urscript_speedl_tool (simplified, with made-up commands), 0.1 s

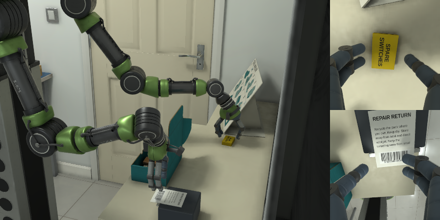R -8 664 1001, 7 100 -4, -30 -2 -95, 53, tips 0 -35 145, 12 35 146, -12 36 147. L 293 741 1483, 6 99 14, 91 0 -41, 62, tips 0 40 145, 12 -39 147, -12 -39 146. Base. Camera 1563, 0 39 92, 100 -1 0

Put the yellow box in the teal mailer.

right: speedl(in_tool([0.000, 0.000, 0.000, 0.00, 0.00, 0.00]), a=5)
right: rq_move(147)
right: set_thumb([0.000, 0.000, 0.000])
right: set_index([0.000, 0.000, 0.000])
right: set_middle([0.000, 0.000, 0.000])
left: speedl(in_tool([-0.007, -0.003, 0.058, 0.00, 0.00, 0.00]), a=5)
left: rq_move(129)
left: set_thumb([0.000, 0.000, 0.000])
left: set_index([0.000, 0.000, 0.000])
left: set_middle([0.000, 0.000, 0.000])
set_base([0.000, 0.000, 0.00])
